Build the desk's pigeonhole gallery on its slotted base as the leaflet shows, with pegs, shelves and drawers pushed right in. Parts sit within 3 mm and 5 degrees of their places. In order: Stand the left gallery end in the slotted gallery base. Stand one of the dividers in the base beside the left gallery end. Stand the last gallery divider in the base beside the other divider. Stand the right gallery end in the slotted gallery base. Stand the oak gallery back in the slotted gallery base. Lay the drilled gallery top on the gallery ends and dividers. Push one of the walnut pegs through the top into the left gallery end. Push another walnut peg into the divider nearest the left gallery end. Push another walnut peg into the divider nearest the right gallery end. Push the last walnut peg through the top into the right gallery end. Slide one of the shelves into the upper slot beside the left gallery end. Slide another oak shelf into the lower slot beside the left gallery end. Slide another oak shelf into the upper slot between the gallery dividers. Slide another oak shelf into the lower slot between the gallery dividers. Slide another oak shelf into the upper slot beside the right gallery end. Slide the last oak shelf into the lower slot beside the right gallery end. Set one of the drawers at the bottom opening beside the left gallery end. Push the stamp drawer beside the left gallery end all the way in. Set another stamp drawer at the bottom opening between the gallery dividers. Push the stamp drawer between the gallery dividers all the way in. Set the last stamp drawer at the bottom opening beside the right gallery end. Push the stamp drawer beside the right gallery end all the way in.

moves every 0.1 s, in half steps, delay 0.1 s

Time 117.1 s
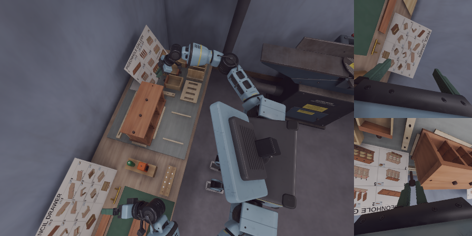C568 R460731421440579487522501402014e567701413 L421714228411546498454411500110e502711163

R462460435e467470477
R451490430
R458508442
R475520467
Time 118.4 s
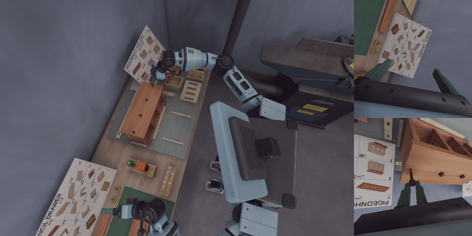C568 R449732406439579488522502402014e559699409 L421714228411546498454411500110e502711163

R500518502
R500526500
R500532500
R500530500
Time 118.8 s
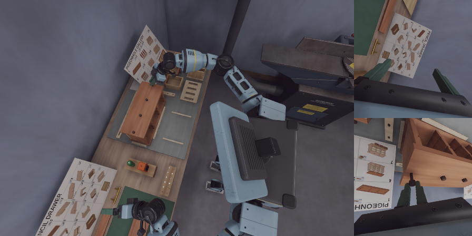C568 R450736406439579489522503402014e560701409 L421714228411546498454411500110e502711163

R500522500
R500512500
hold
hold
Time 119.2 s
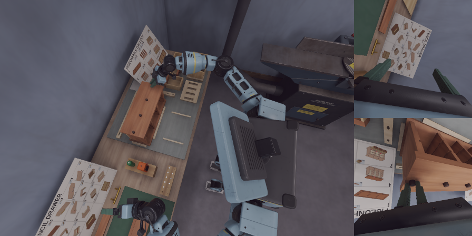C568 R450740406439579488522503402014e560703410 L421714228411546498454411500110e502711163

R500502500500500500510
hold
hold
hold
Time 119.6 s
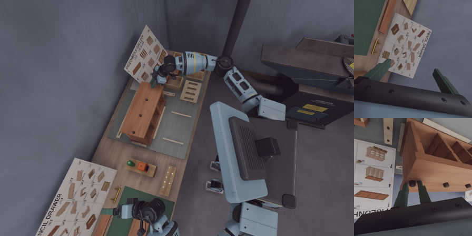C568 R450741406439579489522503402024e560703410 L421714228411546498454411500110e502711163

R500492500
R502482500
R512470500506500502493e510478504
R524464499512498502500
R536472501520496503500
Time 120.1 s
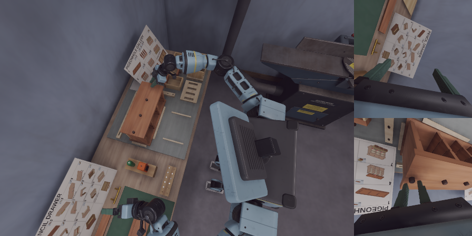C568 R451737406439579490522505403018e561701410 L421714228411546498454411500110e502711163

R544494504528494505500
R548504508534492507500
R550506508536492507500
R550506506534492507500
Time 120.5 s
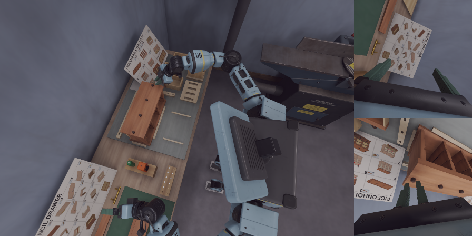C568 R460734407436577503526525407017e571699415 L421715228411546498454411500110e502711163

R548506506534492507500
R548508506534492507500
R548506506534492507500
R550504506536492505500e550506512
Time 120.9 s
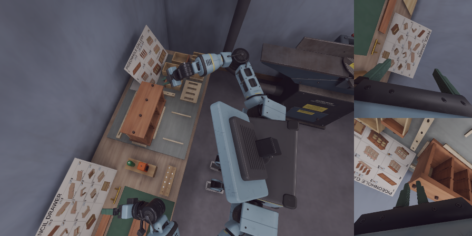C568 R472736408431569521529553421017e586701419 L421714228411546498454411500110e502711163

R550506506536492505500e544510508
R548504506534492507500e546518508
R548506506534492507500e546516506
R548506506536492507500e550520506
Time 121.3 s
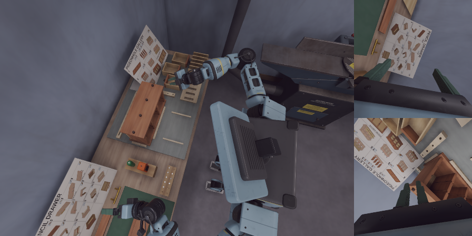C568 R482736409427560532531572437017e594703421 L421714228411546498454411500110e502711163

R548504504536492507500
R548504504534492505500
R548502504534492507500
R548506508534492505500
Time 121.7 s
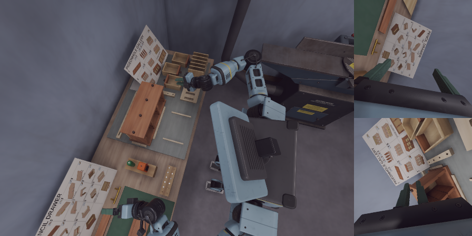C568 R493737410422546542530587461017e605708422 L421714228411546498454411500110e502711163

R546508510534492503500
R542512512536492501500
R539516517536490499500
R537518521534490495500
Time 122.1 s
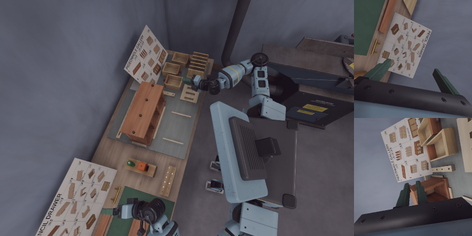C568 R504739412417530548530595492017e620715420 L421714228411546498454411500110e502711163

R535522523534492493500
R533524525536490493500
R531522527536490491500
R533522527534492491500
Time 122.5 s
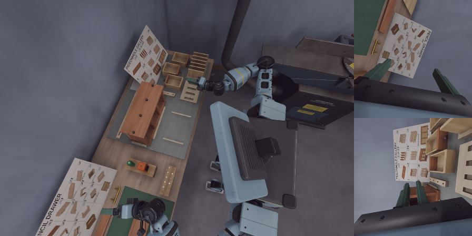C568 R512744418415522548535592520017e631718417 L421714228411546498454411500110e502711163

R533524525534492493500e545512478
R533524525534490493500e543514476
R531522527534490491500e541508480
R531522525534492491500e537506483
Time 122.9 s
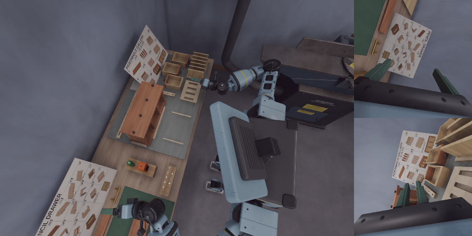C568 R518749422413516547538582542017e639720413 L421715228411546498454411500110e502711163

R533524525534492491500
R533522525534490491500
R533524525534490491500
R531524525534492493500
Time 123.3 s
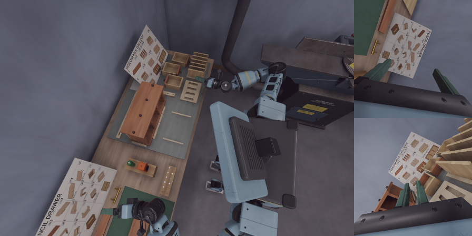C568 R525754428411510545540565565017e647721409 L421714228411546498454411500110e502711163

R531524525534492493500e518494489
R531524523534490491500e508480496
R531524523536490491500e508486496
R531524523536490493500e510496494
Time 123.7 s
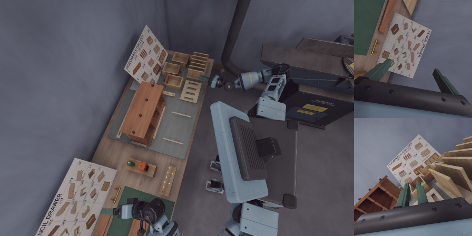C568 R533759433409505540538543582017e651720406 L421714228411546498454411500110e502711163

R531520523534490493500
R533526523534492491500
R531522525536492491500
R529530529530492493500
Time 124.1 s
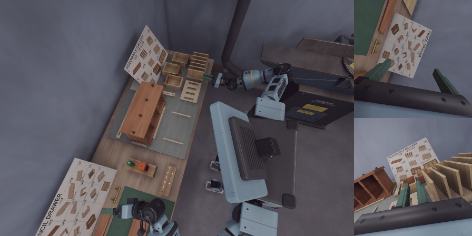C568 R541765439406501534534514593017e652718405 L421714228411546498454411500110e502711163

R525542535522494495500e465486525
R519542533512496498500e453484532
R511532526e463492523
R505520516502500500500e475498515
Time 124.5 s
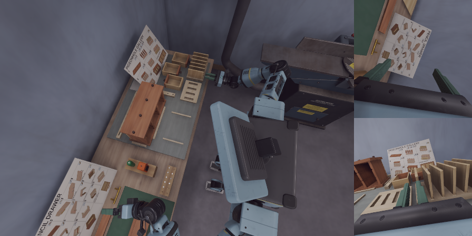C568 R546773445404500530530500595017e646716409 L421714228411546498454411500110e502711163

R502510510e484498509
R502506506e488496506
hold
hold
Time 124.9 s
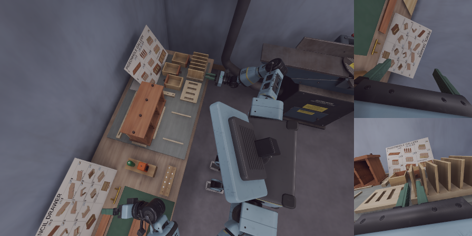C568 R547776448404500529529499596017e642715412 L421715228411546498454411500110e502712163

hold
hold
R492508500
R484518503498500498500
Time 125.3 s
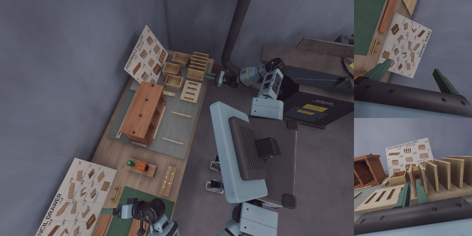C568 R547776448404499530530499596017e642715412 L421714228411546498454411500110e502711163

R468522509e455504520
R453520516e441504528
R441514516e443508524
R443506516e453512516
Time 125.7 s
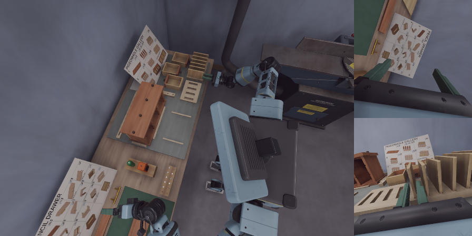C568 R540780450404501529529499596017e632716416 L421714228411546498454411500110e502711163

R456502514
R470498511
R486500505
hold
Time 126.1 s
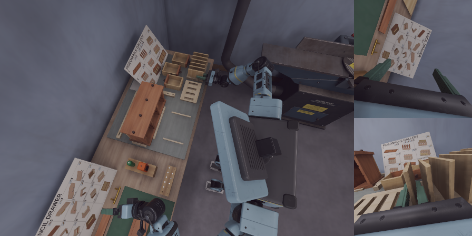C568 R530781453404500529529499596017e624718419 L421714228411546498454411500110e502711163

hold
R500498500500500500483
hold
R500500500
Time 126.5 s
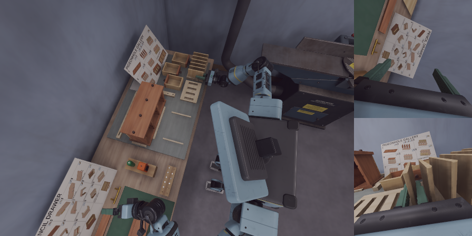C568 R529781453404501530530499596011e624718419 L421714228411546498454411500110e502711163

hold
R500498500
R500488500
R500474500
R500456500
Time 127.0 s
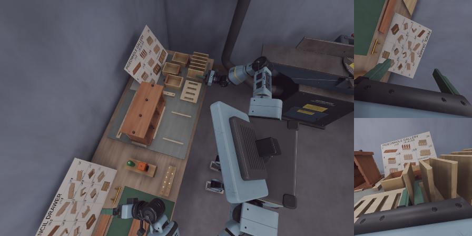C568 R529779453404501530530500596008e626717418 L421714228411546498454411500110e502711163

R498444496498500500500
R489444474490500502500
R476452449482500507500
R465470425472500509500
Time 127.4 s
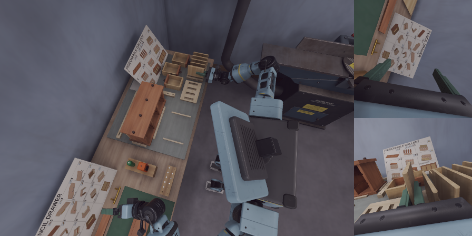C568 R528769451405501530530503595008e633715416 L421714228411546498454411500110e503711163

R457486410466498511500
R452494404464498511500
R452496402464500511500
R454496402464500509500
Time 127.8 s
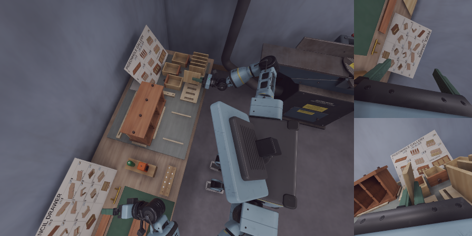C568 R519764432404501529528528592008e631715417 L421714228411546498454411500110e502711163

R454496404464500509500
R452494404464500511500
R452494404464500511500
R454496404464500511500
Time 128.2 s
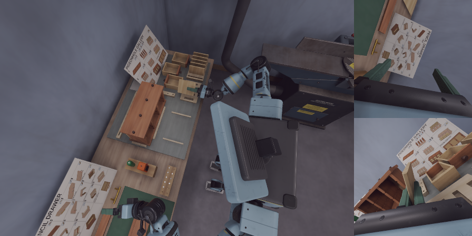C568 R509763410404501529525554580008e619719420 L421714228411546498454411500110e502711163

R454496402464500511500e404528506
R452494402464500511500e396528500
R452492402466500511500e394532490
R454494402466500509500e395538480
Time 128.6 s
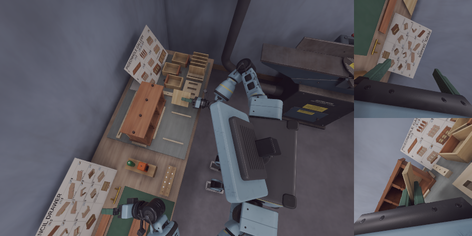C568 R497762386404501529519578560008e593727420 L421714228411546498454411500110e502711163

R454496404464500509500e395540470
R454496404464500511500e394544460
R452494402464500511500e400544452
R452494402464500511500e406546444
